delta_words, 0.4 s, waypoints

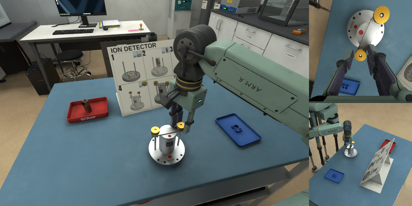R 84 356 321, 0 100 0, -61 0 80, 32. Base. Head -9 40. Camera 490, 0 64 77, 100 0 0

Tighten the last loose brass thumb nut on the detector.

R near 1 cw 22 close 14 B500500500 E500500
